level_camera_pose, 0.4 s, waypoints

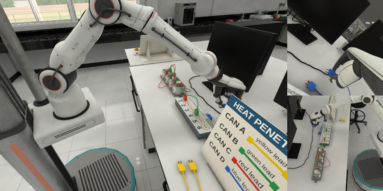R 396 474 602, 15 99 -7, 97 -13 21, 9, tips 23 45 176, 22 86 178, 10 64 89, -15 61 80, -31 59 72. Camera 590, -2 56 83, 100 4 0
R599619401515599493597487521009t500500500i500500500m500500500r500500500l500500500

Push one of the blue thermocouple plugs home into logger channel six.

R598613396534590473590477538000t501514496i502487496l501500500
